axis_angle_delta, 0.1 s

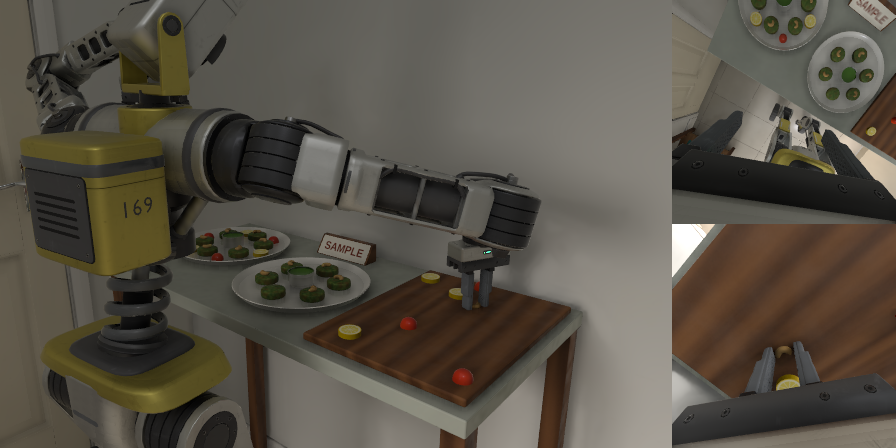R 484 -335 28, 0 0 -100, -85 53 0, 28. L 218 218 332, 14 3 -99, 20 -98 0, 110. Base. Camera -491 -678 462, 79 54 -27, 56 -83 0

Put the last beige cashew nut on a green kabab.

right position: 0.0 0.0 0.0; rotation: 0.10 -0.80 -0.59 0.1; gripper: 2.2
